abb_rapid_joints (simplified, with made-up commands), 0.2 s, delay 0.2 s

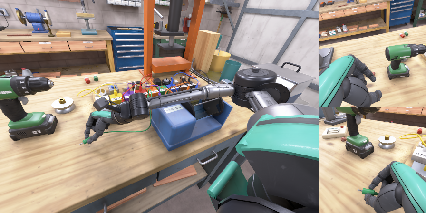R joints 94 65 -102 126 52 -31 88, 470 -64 43, -3 62 -78, 100 8 3, 2, tips 17 35 123, 16 60 125, 7 44 66, -10 42 59, -22 40 54. L joints 120 70 -88 94 110 -69 30, 536 265 286, -6 -48 -88, -99 10 1, 10, tips 15 -28 125, 15 -65 126, 7 -43 74, -10 -40 66, -22 -39 59. Torso joints 247. Base. Head -39 33. Camera 123 -57 412, 58 -54 -61, -63 -77 8
T_ROB_R: MoveAbsJ [94.4,65.1,-102.4,125.5,51.6,-30.7,88.1], v10, fine, tool0;
T_ROB_R: g_MoveTo 2.1;
T_ROB_R: Set_thumb [16.9,34.6,123.4];
T_ROB_R: Set_index [15.8,59.6,125.0];
T_ROB_R: Set_middle [6.6,44.0,66.4];
T_ROB_R: Set_ring [-9.7,41.8,59.2];
T_ROB_R: Set_little [-21.6,40.5,53.8];
T_ROB_L: MoveAbsJ [120.1,69.9,-87.8,93.5,109.7,-69.2,30.0], v10, fine, tool0;
T_ROB_L: g_MoveTo 10.4;
T_ROB_L: Set_thumb [15.3,-28.4,124.6];
T_ROB_L: Set_index [15.0,-64.6,125.8];
T_ROB_L: Set_middle [6.7,-43.0,73.9];
T_ROB_L: Set_ring [-10.0,-40.3,65.6];
T_ROB_L: Set_little [-21.5,-38.8,59.3];
Set_torso [246.6];
Set_base [0.0,0.0,0.0];
Set_head [-39.4,32.6];

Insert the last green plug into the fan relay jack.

T_ROB_R: MoveAbsJ [94.5,64.8,-102.3,125.2,51.8,-30.6,88.0], v10, fine, tool0;
T_ROB_R: g_MoveTo 0.0;
T_ROB_R: Set_thumb [17.6,37.5,123.0];
T_ROB_R: Set_index [16.3,56.2,123.5];
T_ROB_R: Set_middle [6.5,44.3,65.7];
T_ROB_R: Set_ring [-9.8,41.8,59.3];
T_ROB_R: Set_little [-21.5,40.1,54.3];
T_ROB_L: g_MoveTo 10.0;
T_ROB_L: Set_thumb [15.2,-28.5,124.6];
T_ROB_L: Set_index [14.9,-64.4,125.7];
T_ROB_L: Set_middle [6.6,-43.1,74.1];
T_ROB_L: Set_ring [-10.1,-40.4,65.7];
T_ROB_L: Set_little [-21.2,-38.8,59.4];
